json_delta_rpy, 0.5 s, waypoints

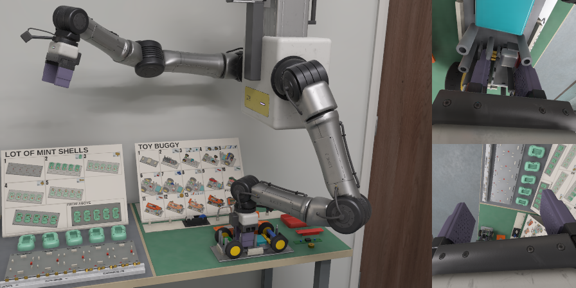R 703 20 1333, 29 11 -95, 34 -94 0, 94. L 163 128 829, -1 0 -100, -6 100 0, 35. Base. Camera 659 1392 1496, -29 -92 -25, -96 29 2

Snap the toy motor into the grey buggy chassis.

{"right": {"position": {"x": 0.1, "y": -0.1, "z": 0.4}, "rotation": {"roll": 0.1, "pitch": 0.0, "yaw": -0.5}}, "left": {"position": {"x": 0.8, "y": 0.6, "z": 0.0}, "rotation": {"roll": 0.0, "pitch": -0.6, "yaw": 0.1}, "grip": 0.54}, "base": {"forward": -0.6, "left": 0.0, "turn_left": 0.0}}
